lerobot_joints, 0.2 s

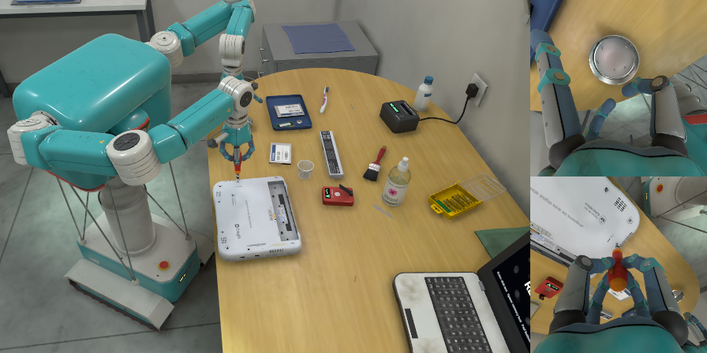R joints 108 25 -70 76 101 -96 -45, 476 18 879, -1 3 -100, -50 87 3, 17, tips 0 -16 121, 14 0 122, 0 14 122, -16 0 122. L joints 88 91 -63 142 -72 87 17, 312 288 838, 0 0 -100, 58 -82 0, 17, tips 0 15 111, 93 0 111, 0 -15 112, -96 0 108. Torso joints 251. Base. Camera 921 -764 1674, -30 65 -69, 90 44 3
{"right_j1.pos": 108.1, "right_j2.pos": 24.6, "right_j3.pos": -69.5, "right_j4.pos": 76.2, "right_j5.pos": 101.1, "right_j6.pos": -95.8, "right_j7.pos": -44.5, "right_grip.pos": 13, "right_thumb_x.pos": 0.0, "right_thumb_y.pos": -15.5, "right_thumb_z.pos": 121.5, "right_index_x.pos": 13.9, "right_index_y.pos": 0.0, "right_index_z.pos": 122.0, "right_middle_x.pos": 0.0, "right_middle_y.pos": 14.5, "right_middle_z.pos": 122.0, "right_ring_x.pos": -16.2, "right_ring_y.pos": 0.0, "right_ring_z.pos": 122.0, "left_j1.pos": 87.8, "left_j2.pos": 90.9, "left_j3.pos": -63.1, "left_j4.pos": 142.2, "left_j5.pos": -72.4, "left_j6.pos": 86.6, "left_j7.pos": 17.1, "left_grip.pos": 13, "left_thumb_x.pos": 0.0, "left_thumb_y.pos": 15.0, "left_thumb_z.pos": 111.3, "left_index_x.pos": 93.3, "left_index_y.pos": 0.0, "left_index_z.pos": 111.2, "left_middle_x.pos": 0.0, "left_middle_y.pos": -15.2, "left_middle_z.pos": 111.6, "left_ring_x.pos": -96.4, "left_ring_y.pos": 0.0, "left_ring_z.pos": 108.3, "t1.pos": 251.2, "forward.pos": 0.0, "left.pos": 0.0, "turn_left.pos": 0.0}

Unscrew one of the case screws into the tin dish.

{"right_j1.pos": 106.7, "right_j2.pos": 24.1, "right_j3.pos": -67.8, "right_j4.pos": 75.7, "right_j5.pos": 99.7, "right_j6.pos": -97.3, "right_j7.pos": -75.3, "right_grip.pos": 1, "right_thumb_x.pos": 0.0, "right_thumb_y.pos": 13.5, "right_thumb_z.pos": 99.5, "right_index_x.pos": -24.6, "right_index_y.pos": 7.5, "right_index_z.pos": 87.5, "right_middle_x.pos": 4.0, "right_middle_y.pos": -25.5, "right_middle_z.pos": 84.5, "right_ring_x.pos": 22.7, "right_ring_y.pos": 8.0, "right_ring_z.pos": 88.5, "left_j1.pos": 87.9, "left_j2.pos": 91.0, "left_j3.pos": -63.1, "left_j4.pos": 142.2, "left_j5.pos": -72.3, "left_j6.pos": 86.7, "left_j7.pos": 17.0, "left_grip.pos": 13, "left_thumb_x.pos": 0.0, "left_thumb_y.pos": 15.0, "left_thumb_z.pos": 111.3, "left_index_x.pos": 96.5, "left_index_y.pos": 0.0, "left_index_z.pos": 108.1, "left_middle_x.pos": 0.0, "left_middle_y.pos": -15.3, "left_middle_z.pos": 111.3, "left_ring_x.pos": -96.5, "left_ring_y.pos": 0.0, "left_ring_z.pos": 108.1, "t1.pos": 250.4, "forward.pos": 0.0, "left.pos": 0.0, "turn_left.pos": 0.0}
